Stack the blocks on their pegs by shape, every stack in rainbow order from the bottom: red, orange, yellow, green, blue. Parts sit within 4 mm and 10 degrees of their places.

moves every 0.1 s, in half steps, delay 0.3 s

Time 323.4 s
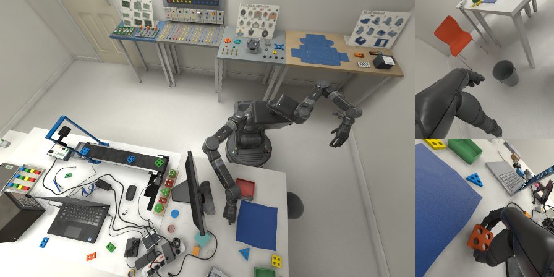C562 R528777264500600500487500401047t515515624i524578625m506578625r490541557l479541552e494722358 L724771389500600500538500592096t515512623i521394624m504394625r487393622l472396602e715734483

R570452563500496500500
R570454563500496500500
R568456562502496501500e507478503
R565460561503496499500e510476502
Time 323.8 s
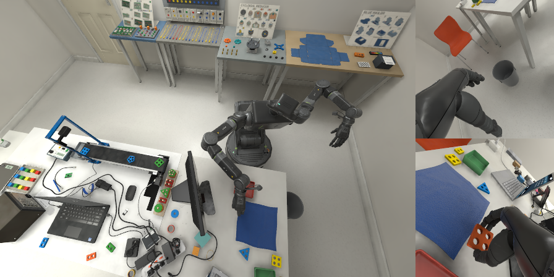C562 R542767276500600499490499401047t515515624i524578625m506578625r490543556l478542551e493716362 L724771389500600500538500592096t515512623i521394624m504394625r487393622l472396602e715734483

R557466554503496499500e509474504
R546470543e513478499
R531484531
R515490516500498500500
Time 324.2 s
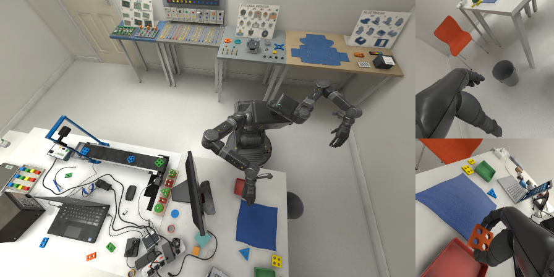C562 R556759289500600499493499400047t515515624i524578625m506578625r490543556l478542551e495710363 L724771389500600499538500592096t515512623i521394624m504394625r487393622l472396602e715734483

hold
hold
hold
hold
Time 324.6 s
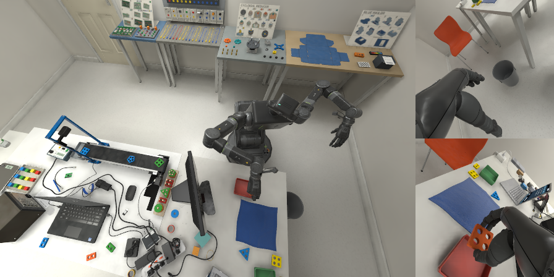C562 R561757293500600500494500400047t515515624i524578625m506578625r490543556l478542551e496708362 L724771389500600500538500592096t515512623i521394624m504394625r487393622l472396602e715734483

B500499499
B498494489
B495486472
B492478456
B491475449
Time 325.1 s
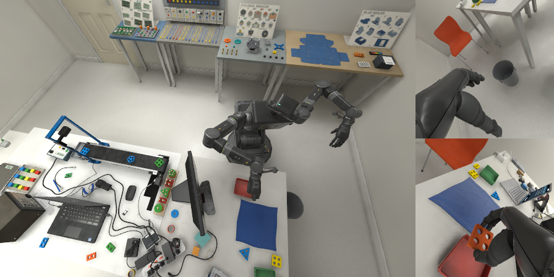C562 R559757293500600500493500400047t515515624i524578625m506578625r490543556l478542551e494708364 L723771387500600500539500592096t515512623i521394624m504394625r487393622l472396602e714734482

B492477454
B495484467
B498493485
hold
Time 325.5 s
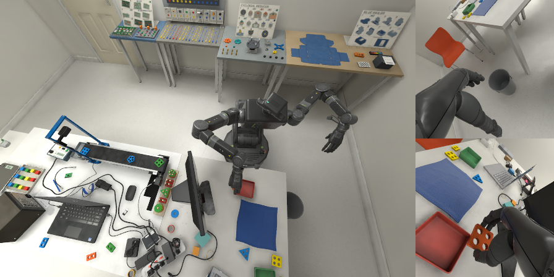C562 R527757305501600500479500402047t515515624i524578625m506578625r490543556l478542551e474708383 L703770375500600499551500586096t515512623i521394624m504394625r487393622l472396602e708734470

hold
hold
hold
hold
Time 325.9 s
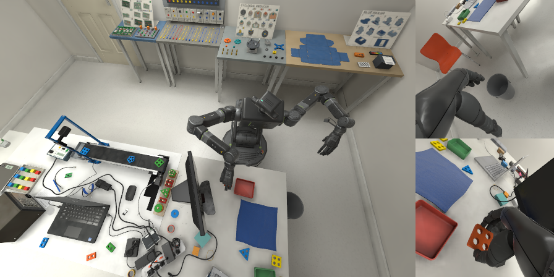C562 R523757307500600500477500403047t515515624i524578625m506578625r490543556l478542551e471708386 L701771373500600500554500584096t515512623i521394624m504394625r487393622l472396602e707734468

hold
hold
R499472502
R497444503t502517497
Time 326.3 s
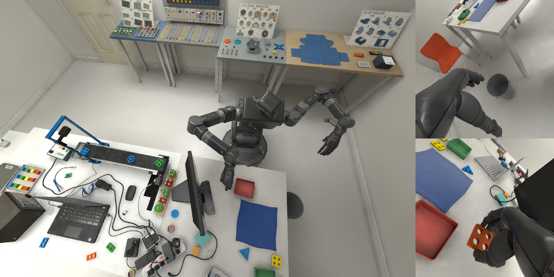C562 R523757307500600500477500403047t515515624i524578625m506578625r490543556l478542551e471708387 L701771373500600500554500584096t515512623i521394624m504394625r487393622l472396602e707734468

R496414505
R495400507e511468511
R490390509e513468511
R485390511e515466512
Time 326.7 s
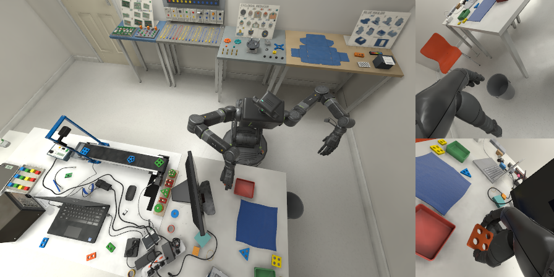C562 R522747307500600500477500403047t516516624i524578625m506578625r490543556l478542551e472704388 L701771373500600500554500584096t515512623i521394624m504394625r487393622l472396602e707734468

R481390512e517464513
R475392514e517466513
R470394516e517468513
R465396519e517470513
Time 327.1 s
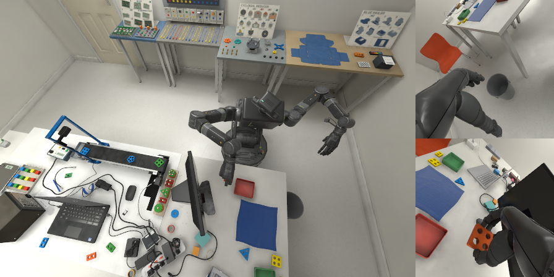C562 R520723309500600500477500403047t516516624i524578625m506578625r490543556l478542551e475697391 L701771373500600500554500584096t515512623i521394624m504394625r487393622l472396602e707734468

R456402520e515472512
R447404521500502500500
R440410522
R431418523
